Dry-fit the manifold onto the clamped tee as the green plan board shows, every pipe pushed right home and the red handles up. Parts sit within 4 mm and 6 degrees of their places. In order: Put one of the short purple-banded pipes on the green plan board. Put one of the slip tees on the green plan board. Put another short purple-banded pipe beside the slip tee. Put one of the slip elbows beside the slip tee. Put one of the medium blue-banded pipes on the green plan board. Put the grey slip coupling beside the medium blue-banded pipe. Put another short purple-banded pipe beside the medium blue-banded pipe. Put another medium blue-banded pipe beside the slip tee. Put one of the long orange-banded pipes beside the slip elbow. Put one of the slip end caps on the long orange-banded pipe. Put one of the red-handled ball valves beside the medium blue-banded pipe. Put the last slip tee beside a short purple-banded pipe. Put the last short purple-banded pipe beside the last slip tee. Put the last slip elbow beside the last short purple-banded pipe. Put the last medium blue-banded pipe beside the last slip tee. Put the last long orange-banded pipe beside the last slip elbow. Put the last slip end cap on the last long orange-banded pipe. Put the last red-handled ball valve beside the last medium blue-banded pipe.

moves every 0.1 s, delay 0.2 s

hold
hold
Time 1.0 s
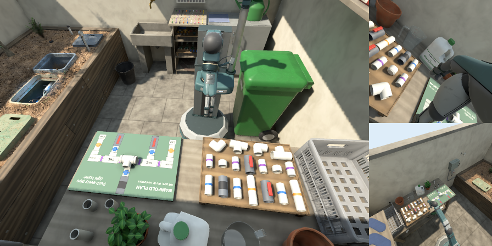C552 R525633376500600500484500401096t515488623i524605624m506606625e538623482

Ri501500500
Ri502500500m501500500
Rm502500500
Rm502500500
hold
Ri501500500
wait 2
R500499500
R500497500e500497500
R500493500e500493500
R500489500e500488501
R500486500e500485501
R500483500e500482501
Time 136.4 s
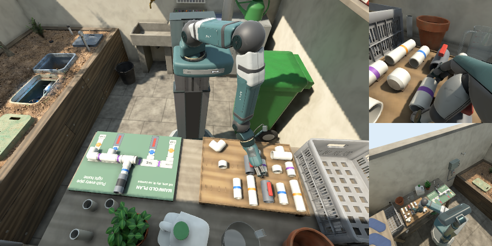C552 R589695332555583494489500401066t515507624i524588626m507588625e550567383

Rt500505500i500496500m500495500
Rt500499500i500496500m499500500
Ri500496500m500501500
Rt500503500i500500499m500498500
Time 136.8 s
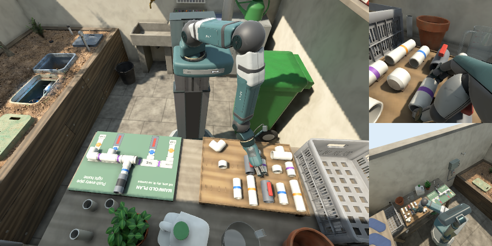C552 R589695332555583494489500401057t515512624i524584626m507583625e550567383

Rt500509500i500499500m500496500
Rt501512499m500495499
Ri500497500
Ri499495500m499494499
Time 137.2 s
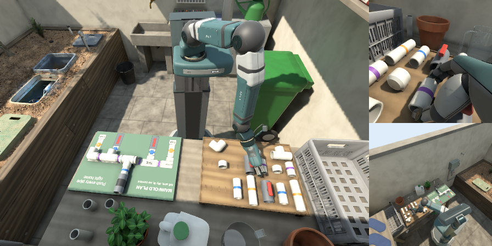C552 R589695332555583494489500401056t515512624i524583625m507583625e550567383

Ri499493499m499493499
Rt500507500
Ri500495500
R500494500t500509499
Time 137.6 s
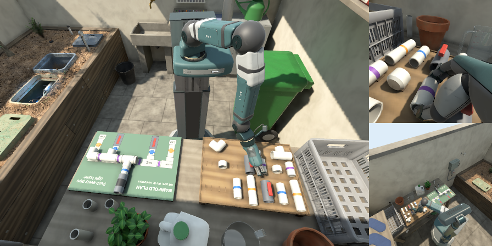C552 R589695332555583494489500401050t516516624i523582625m507581625e550567383

R500484500
R498470500
R494457499500501500500
R482452497500502501500
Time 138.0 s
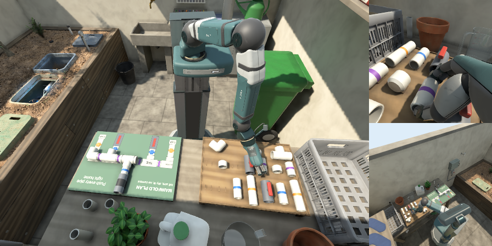C552 R589692332555583494489500401049t515516624i523581625m506579625e549564384

R465456494499504503500
R450471492499505505500
R441489491499506506500
R437504490499506507500
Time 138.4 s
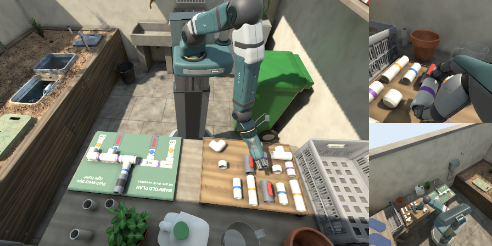C552 R582674331553584492486499401049t515516624i523581625m506579625e542548390

R436512489499506508500
R435514488499507508500
R434515489500507507500
R434514493501508507500
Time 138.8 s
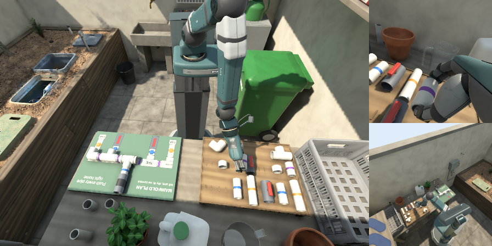C552 R557673326544589486477496403049t515516624i523581625m506579625e530545387

R434514498501508507500
R434514506501507507500
R435513514501507507500
R438512524501507506500
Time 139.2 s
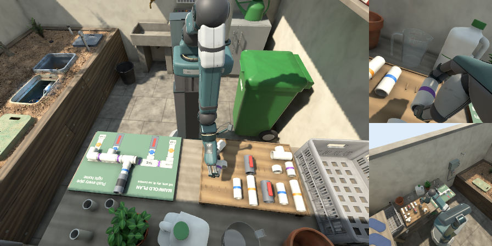C552 R530679323533593482467494406049t515516624i523581625m506579625e516548382

R442512532502507506500
R445511538503507506500
R448510541503507506500
R449510543503507506500
